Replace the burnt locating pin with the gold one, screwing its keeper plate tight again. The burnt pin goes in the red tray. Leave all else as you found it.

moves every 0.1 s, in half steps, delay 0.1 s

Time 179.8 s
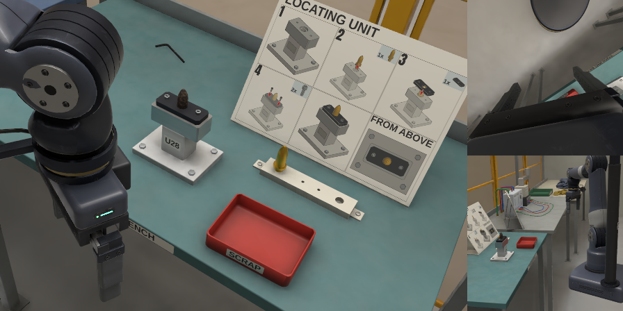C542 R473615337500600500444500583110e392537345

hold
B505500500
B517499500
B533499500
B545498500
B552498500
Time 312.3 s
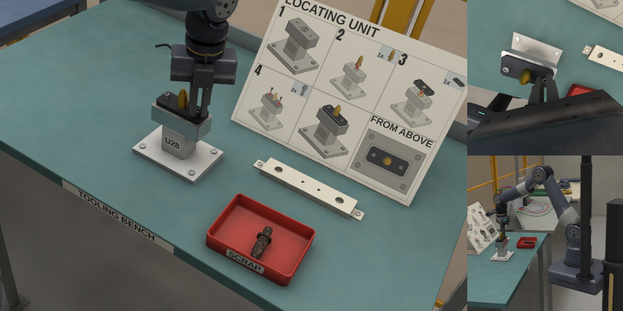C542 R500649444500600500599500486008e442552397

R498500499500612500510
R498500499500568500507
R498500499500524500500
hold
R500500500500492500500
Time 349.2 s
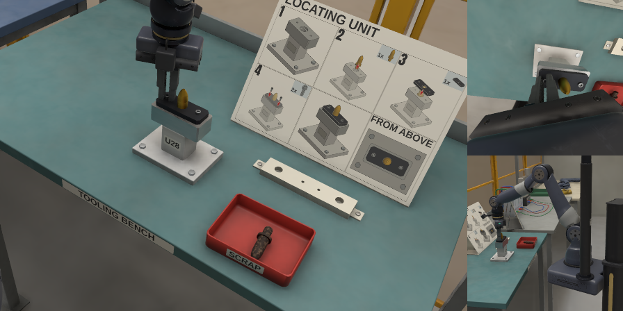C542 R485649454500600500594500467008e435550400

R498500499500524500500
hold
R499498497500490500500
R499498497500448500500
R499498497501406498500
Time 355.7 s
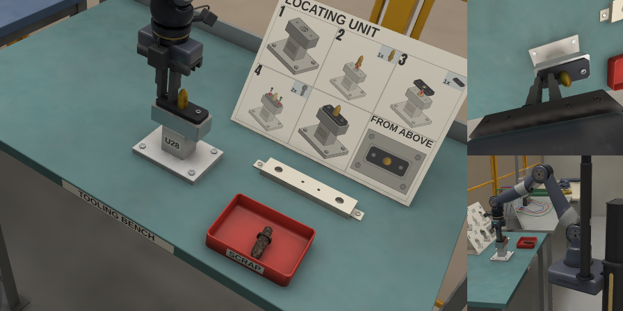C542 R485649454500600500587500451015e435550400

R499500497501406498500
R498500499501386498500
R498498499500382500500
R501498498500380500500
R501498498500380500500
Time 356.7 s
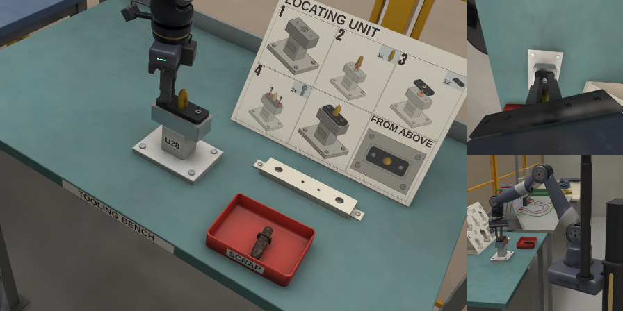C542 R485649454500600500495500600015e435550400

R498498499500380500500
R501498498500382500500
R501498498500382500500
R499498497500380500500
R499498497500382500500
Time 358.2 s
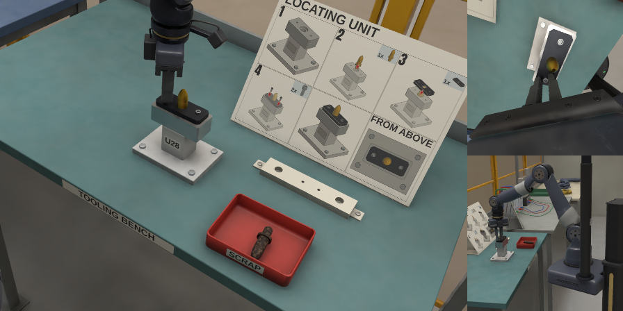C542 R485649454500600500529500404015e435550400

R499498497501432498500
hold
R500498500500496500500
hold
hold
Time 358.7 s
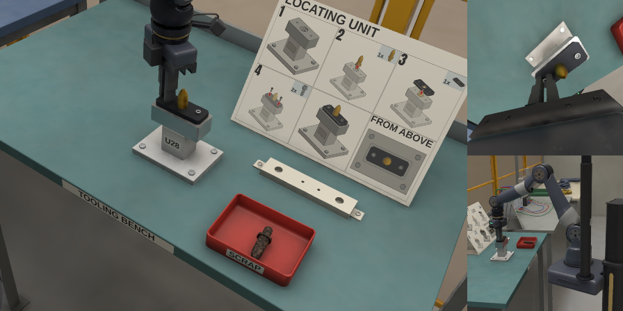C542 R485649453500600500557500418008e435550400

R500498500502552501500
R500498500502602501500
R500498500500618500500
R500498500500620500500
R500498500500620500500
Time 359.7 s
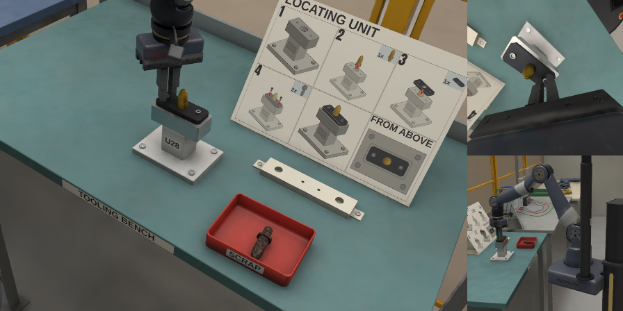C542 R485649453500600499401500487008e435550400

R499498502503622499500
R499498502502622501500
R499498502502618501500
R499498502502620501500
R502498501502620501500
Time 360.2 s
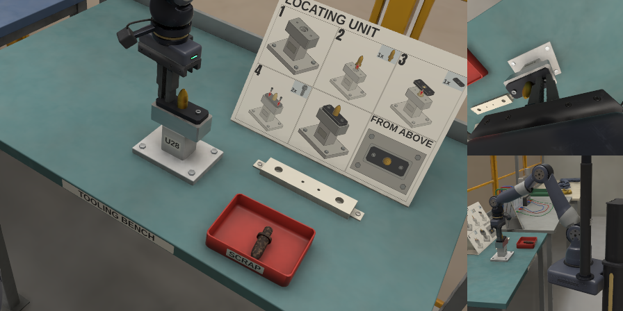C542 R485649453500600500445500584008e435550400

R502498501500622500500
R502498501501622498500
R500498500501616498500
R498498499500490500500
hold
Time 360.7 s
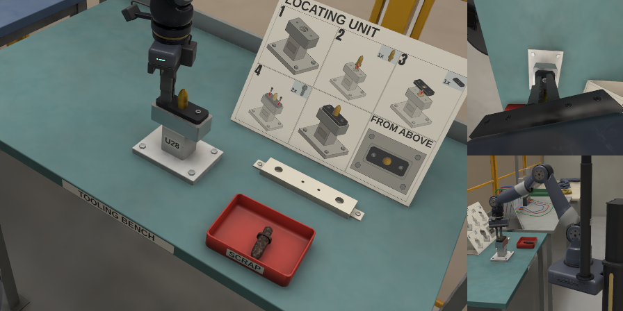C542 R485649453500600499496501600009e435550400

hold
hold
hold
R501498498500548500500
R501498498500594500500
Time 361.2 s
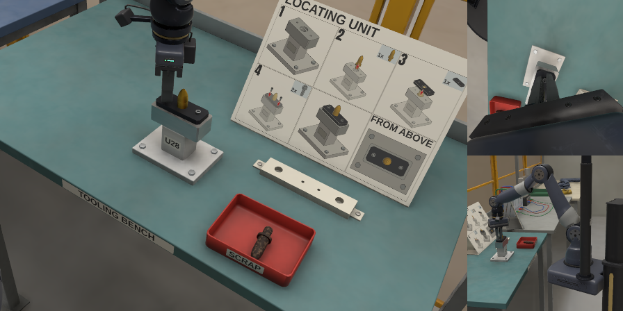C542 R485649453500600499517501599009e435550400

R498498499500610500500
R498498499501612498500
R500498500501610498500
R500500500501602498510
R500500500501566498500
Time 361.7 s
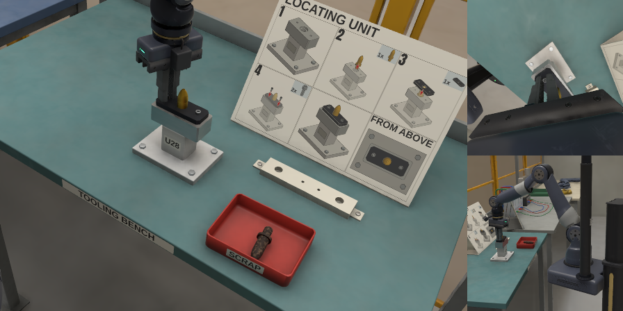C542 R485649453500600499588500547012e435550400

R499498497500524500500
R499498497
R499496497
R499484497
R499464497
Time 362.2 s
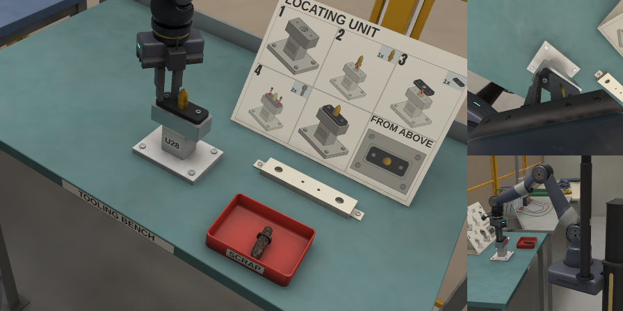C542 R485646453500600499593500537018e435549400

R499440497
R500420493
R499410476
R498412458500500500540
R496428453500500500540
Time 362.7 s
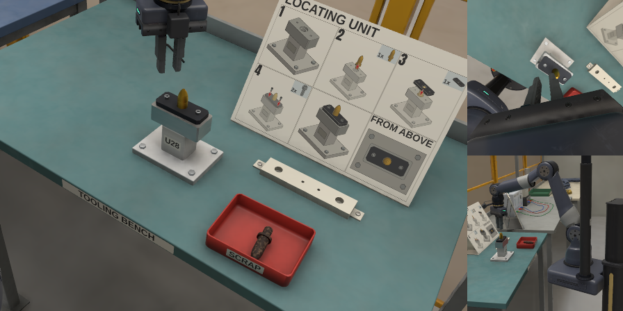C542 R485627449500600500593500537022e429544392

R497446456500500500540
R498464466500500500540
R498476477499500502540
R497488489
R500496496500500500500
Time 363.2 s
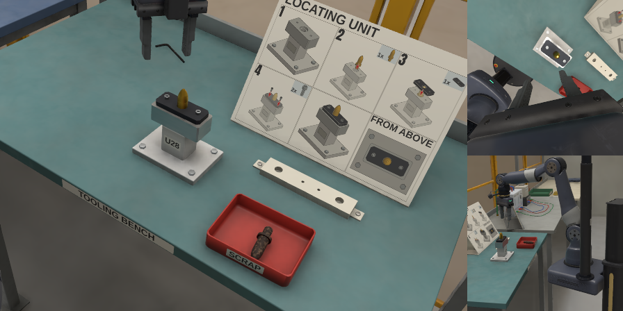C542 R484618441500600500593500537071e425541386

hold
hold
hold
hold
hold
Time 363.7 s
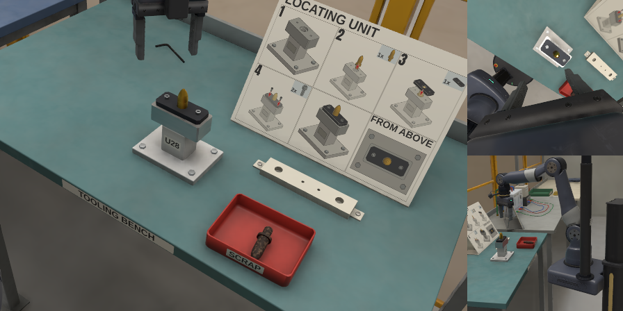C542 R484618441500600500593500537080e425541386

hold
hold
hold
hold
hold
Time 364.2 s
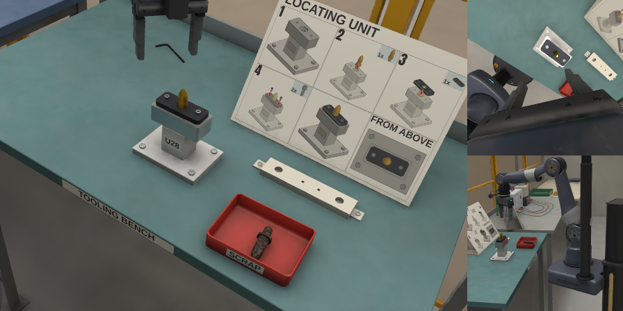C542 R484618441500600500593500537080e425541386

done
